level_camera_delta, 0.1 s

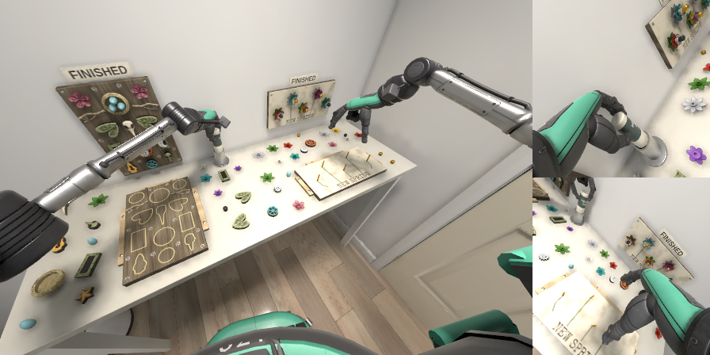R 275 315 516, -1 100 -1, -67 0 74, 96, tips 15 -12 123, 24 105 124, 6 106 125, -10 40 67, -22 39 60. L -182 364 567, 2 94 34, -6 34 -94, 30, tips 15 -24 124, 23 -69 125, 6 -69 125, -10 -41 57, -22 -42 51. Base. Head -12 42. Camera 496, 1 72 69, 100 -1 0

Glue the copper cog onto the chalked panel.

R500500500t500500500m500500500r500500500l500500500 L501459497500500500484t501491498i499505499m500504499r500500500l501501500 B500500500 E500499
